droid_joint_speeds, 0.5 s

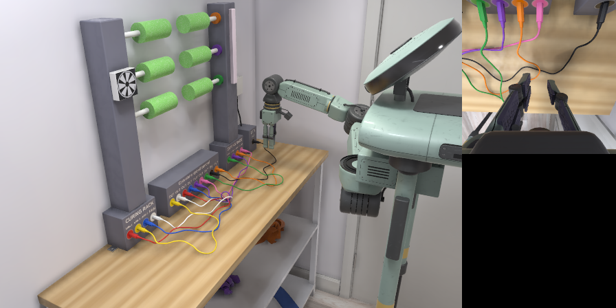R joints 80 108 -80 77 106 -102 0, 674 -355 111, 3 2 -100, 1 -100 -2, 31. Torso joints 579. Base. Camera 25 1091 753, 46 -79 -40, -87 -49 -3

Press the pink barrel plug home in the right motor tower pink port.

[0.55, 0.03, 0.21, 0.56, 0.11, -0.03, 0.09, 0.65, -0.002, 0.000, 0.000, 0.000]
